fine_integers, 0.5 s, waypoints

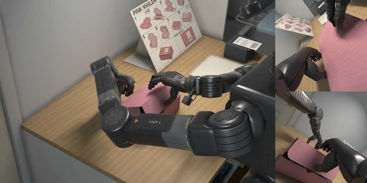R 447 -16 138, 53 5 -85, 85 7 53, 64, tips 15 7 125, 21 86 125, 4 86 125, -13 87 122, -28 90 109. L 593 16 62, 0 0 -100, -18 98 0, 52, tips 15 -14 124, 21 -80 125, 4 -81 125, -12 -81 122, -27 -83 109. Base. Camera -302 944 1044, 54 -60 -59, -75 -67 0
44727,-1598,13815,18358,19951,5726,6443,1495,704,12497,2106,8647,12510,425,8647,12494,-1286,8690,12189,-2751,8951,10869,59291,1634,6164,-2878,31275,-28,5158,1499,-1369,12418,2077,-7998,12524,449,-8055,12507,-1218,-8139,12205,-2720,-8254,10891,0,0,0

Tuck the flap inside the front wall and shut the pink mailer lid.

45246,-1483,13549,18181,19752,6018,5586,1556,1587,12396,2106,8147,12510,425,8447,12494,-1286,8090,12189,-2751,8251,10869,59222,1795,6176,-2877,31274,-33,5190,1510,-1368,12419,2074,-8016,12525,447,-8036,12504,-1221,-8120,12203,-2718,-8258,10888,-2,-1,-2
